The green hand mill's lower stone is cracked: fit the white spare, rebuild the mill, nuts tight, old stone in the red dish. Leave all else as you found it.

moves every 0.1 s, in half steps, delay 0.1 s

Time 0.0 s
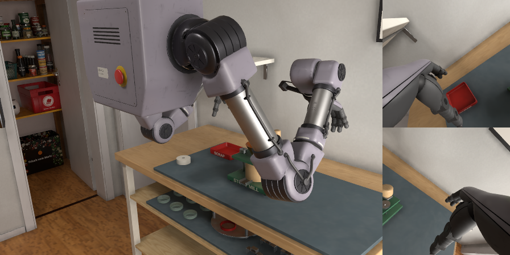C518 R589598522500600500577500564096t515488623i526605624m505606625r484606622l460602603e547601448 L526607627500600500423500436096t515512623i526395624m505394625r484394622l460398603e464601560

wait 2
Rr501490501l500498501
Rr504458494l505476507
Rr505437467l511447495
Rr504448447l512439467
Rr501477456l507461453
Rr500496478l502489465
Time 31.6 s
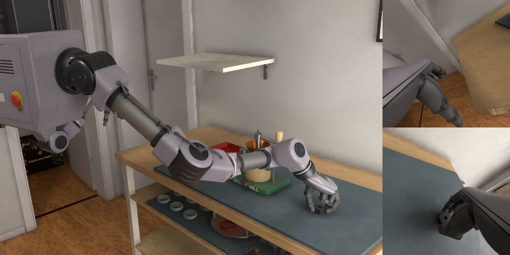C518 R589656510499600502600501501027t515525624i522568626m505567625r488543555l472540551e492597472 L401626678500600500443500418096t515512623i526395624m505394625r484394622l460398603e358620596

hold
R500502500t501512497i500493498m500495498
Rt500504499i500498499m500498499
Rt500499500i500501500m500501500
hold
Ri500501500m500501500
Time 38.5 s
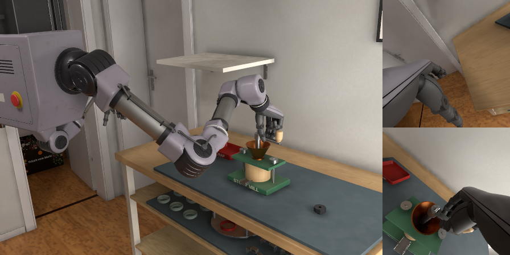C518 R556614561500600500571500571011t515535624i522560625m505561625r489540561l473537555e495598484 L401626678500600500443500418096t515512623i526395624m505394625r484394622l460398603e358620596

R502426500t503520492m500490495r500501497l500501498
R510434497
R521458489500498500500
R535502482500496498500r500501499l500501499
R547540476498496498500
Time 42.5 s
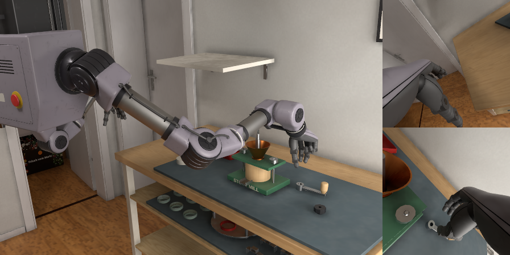C518 R580630551504600497561500580036t515522624i523573626m505572625r489540566l473538559e498595487 L401626677500600500443500418096t515512623i526395624m505394625r484394622l460398603e358620596

R428434542504490504500
R428434540504490504500
R428434540502490504500
R428434542502492504500
R434438541504492504500
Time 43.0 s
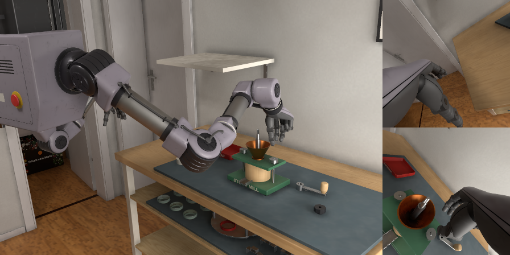C518 R563615561502600498554500584036t515522624i523572626m505572625r489540566l473538559e498594483 L401626677500600500443500418096t515512623i526395624m505394625r484394622l460398603e358620596

R446448533502492504500
R459462524502494504500
R473476515
R486488507500498502500
R494494506
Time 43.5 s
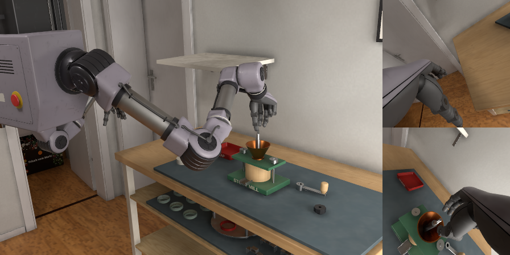C518 R551604567500600500551500586036t515522624i523572626m505572625r489540566l473538559e499595487 L401626677500600500443500418096t515512623i526395624m505394625r484394622l460398603e358620596

R496496504
hold
hold
hold
hold
R500510500
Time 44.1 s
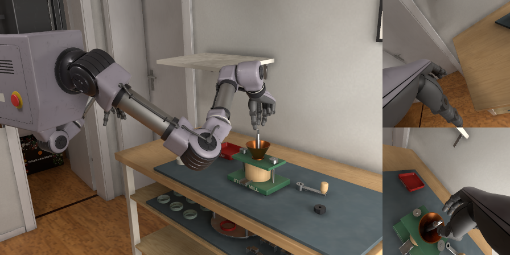C518 R550604567500600500550500586036t515522624i523572626m505572625r489540566l473538559e498595487 L401626678500600500443500418096t515512623i526395624m505394625r484394622l460398603e358620596

R500524500
R500544500
R500556498
R500554498
R500542500
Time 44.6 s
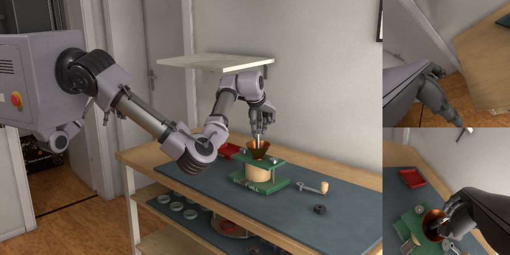C518 R550614567500600500550500586036t515522624i523572626m505572625r489540566l473538559e495599486 L401626678500600500443500418096t515512623i526395624m505394625r484394622l460398603e358620596

R500526500
R500516500
R500508500
R500504500
hold
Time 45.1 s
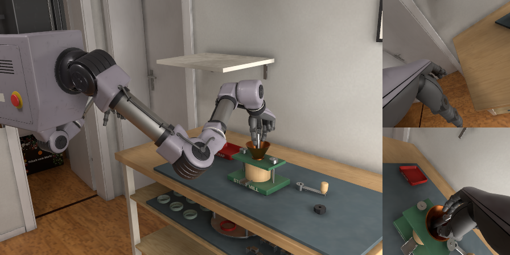C518 R550619567500600500550500586036t515522624i523572626m505572625r489540566l473538559e493601486 L401626678500600500443500418096t515512623i526395624m505394625r484394622l460398603e358620596

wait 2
Rt500503500i500496500m500496500
Rt500506500i499492500m500493500
Rt500509500i499489500m500490500
Rt500511500i499494500m500490500
Ri499494499m500495500
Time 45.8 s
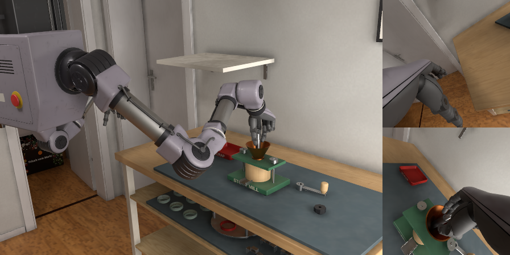C518 R550619567500600500550500586021t515528624i522563626m505564625r489540566l473538559e493601486 L401626678500600500443500418096t515512623i526395624m505394625r484394622l460398603e358620596

Rt500503500i500496500m500496500
Ri500498499m500499499
Rt501506498i500496499m500496498r500500498l500500499
Rt501512496i500494498m500495498r500500497l500500497
Rt501513496m500495498
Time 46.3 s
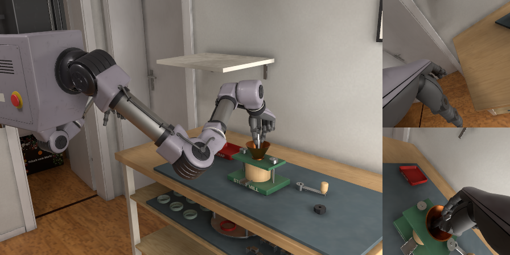C518 R550619567500600500550500586012t515533624i522560625m505559625r489540565l473538559e493601486 L401626678500600500443500418096t515512623i526395624m505394625r484394622l460398603e358620596

Rt501513496i499492498m500494498r500500497
Rr500500497l500500498
R502492502m500494498l500500498
R502480502r500500497l500500498
R500454502l500501498
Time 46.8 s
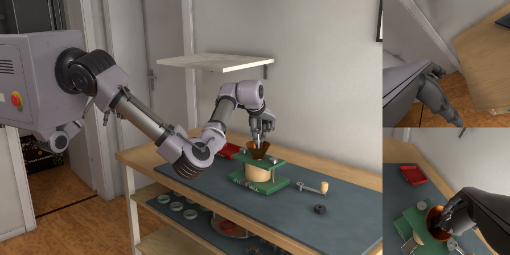C518 R551618567500600500550500586010t515533624i521559625m505558625r489540561l473538555e494600486 L401626677500600500443500418096t515512623i526395624m505394625r484394622l460398603e358620596

R500426500
R502402500r500501498l500501498
R502392500
R500390500
R500394500t501512497i500494498m500495498r500501498l500501499
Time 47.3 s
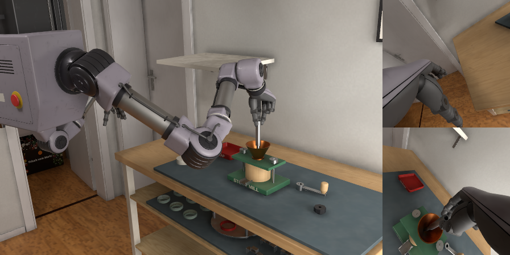C518 R551597567500600500550500586010t515533624i521559626m505558625r488541557l473539552e502591490 L401626678500600500443500418096t515512623i526395624m505394625r484394622l460398603e358620596

R508408494500502500500
R521440485500506500500t501512496r500501499l500501499
R538482472500512500500t501511497r500501500
R554522463500520500500t501509497i500495498m500496498r500501500
R564550455500526500500t501508497
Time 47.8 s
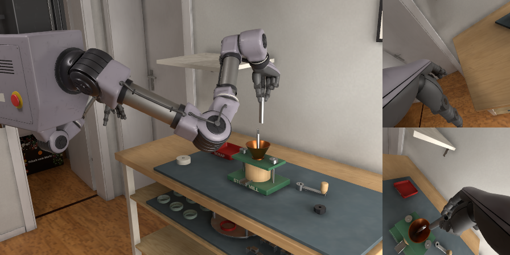C518 R556581564500600500556500583010t515534624i522559626m505558625r488543556l472540551e506584490 L401626678500600500443500418096t515512623i526395624m505394625r484394622l460398603e358620596

R569562452500528500500
R571564450500528500500t501511497i500494498
R573564450500528500500t502513496i499493498m500495498
R573562450500528498500
R573564450500528498500
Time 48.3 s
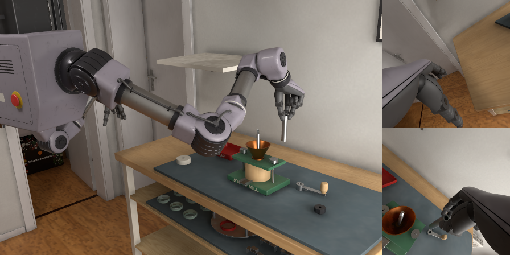C518 R574597551499600500574501567010t515534624i522559625m505558625r488543556l472540551e505583481 L401626678500600500443500418096t515512623i526395624m505394625r484394622l460398603e358620596

R573566450500528498500t501513496
R573566452500528498500
R575564450500528498500
R575566450500528498500m500494497
R569562454498526498500
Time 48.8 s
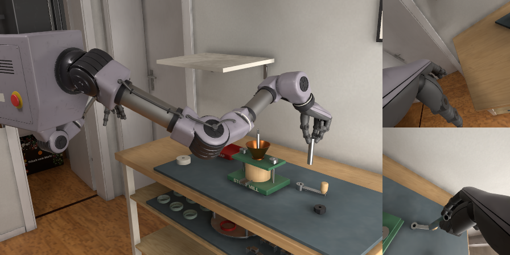C518 R593613538499600501588500547010t515534624i522559626m505558625r488543556l472540551e504586487 L401626678500600500443500418096t515512623i526395624m505394625r484394622l460398603e358620596

R566560455498526500500
R556556465500522498500
R543558474500516498500
R527562483498510498500
R512560495
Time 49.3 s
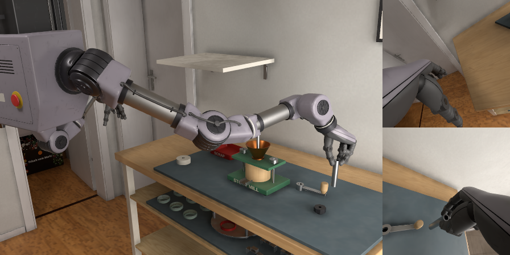C518 R608629528499600501596500529010t515534624i522559626m505558625r488543556l472540551e506585500 L401626677500600500443500418096t515512623i526395624m505394625r484394622l460398603e358620596

R504550500
R500532502
R500516502
R502508502
hold
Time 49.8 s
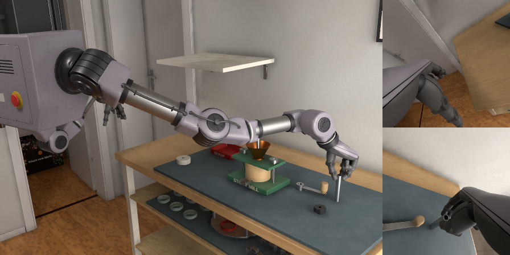C518 R609638528500600500596500528010t515534624i522559626m505558625r488543556l472540551e506585503 L401626678500600500443500418096t515512623i526395624m505394625r484394622l460398603e358620596

hold
hold
Rt501509497i500494498m500496498
R498500500t500503499i500498499m500499499
Rt500499500i500501500m500501500
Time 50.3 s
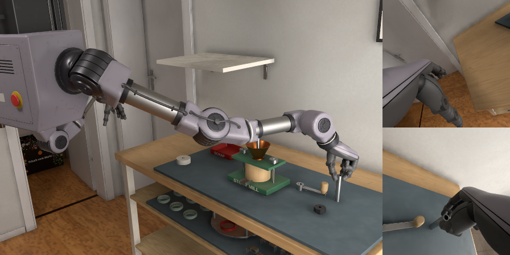C518 R609639528500600500596500528011t515533624i522559625m505558625r488543556l472540551e506585504 L401626678500600500443500418096t515512623i526395624m505394625r484394622l460398603e358620596

hold
Ri500501500m500501500
Rt500499500i500501500m500501500
R500498500t500497500i500503500m500503500
R500496500t500493500i501508500m500508500r500499503l500499502
